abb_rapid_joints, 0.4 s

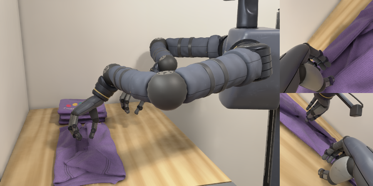R joints 89 21 -98 125 33 -77 85, 458 57 882, 24 9 -97, 85 46 25, 21, tips 15 29 124, 21 65 125, 4 65 125, -13 65 122, -28 68 109. L joints 81 47 -86 105 47 -84 71, 585 240 847, -4 13 -99, -97 -24 1, 21, tips 15 -29 124, 21 -65 126, 4 -65 125, -13 -66 122, -27 -67 109. Torso joints 587. Base. Camera 263 1206 1226, 14 -96 -23, -99 -14 -2
T_ROB_R: MoveAbsJ [89.0,21.0,-97.6,124.8,32.7,-76.9,84.7], vmax, fine, tool0;
T_ROB_R: g_MoveTo 21.2;
T_ROB_R: Set_thumb [15.1,29.0,124.5];
T_ROB_R: Set_index [21.0,65.1,125.4];
T_ROB_R: Set_middle [4.4,65.4,124.9];
T_ROB_R: Set_ring [-12.7,64.9,121.8];
T_ROB_R: Set_little [-27.7,67.5,108.9];
T_ROB_L: MoveAbsJ [81.2,47.4,-86.3,105.0,46.7,-84.1,71.0], vmax, fine, tool0;
T_ROB_L: g_MoveTo 21.4;
T_ROB_L: Set_thumb [15.1,-28.6,124.2];
T_ROB_L: Set_index [20.7,-65.1,125.7];
T_ROB_L: Set_middle [4.1,-65.0,125.2];
T_ROB_L: Set_ring [-12.8,-65.5,121.5];
T_ROB_L: Set_little [-27.4,-66.9,109.5];
Set_torso [587.3];
Set_base [0.0,0.0,0.0];

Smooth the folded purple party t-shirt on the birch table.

T_ROB_R: Set_thumb [15.2,28.7,124.5];
T_ROB_R: Set_index [21.0,65.4,125.6];
T_ROB_R: Set_middle [4.2,65.9,124.8];
T_ROB_R: Set_ring [-12.4,65.3,121.8];
T_ROB_R: Set_little [-27.6,67.6,108.9];
T_ROB_L: MoveAbsJ [82.0,47.1,-85.6,104.9,47.6,-85.1,70.5], vmax, fine, tool0;
T_ROB_L: g_MoveTo 21.3;
T_ROB_L: Set_thumb [14.8,-27.9,124.2];
T_ROB_L: Set_index [20.7,-65.3,125.5];
T_ROB_L: Set_middle [4.1,-64.9,125.2];
T_ROB_L: Set_ring [-12.8,-65.6,121.5];
T_ROB_L: Set_little [-27.5,-67.2,109.6];
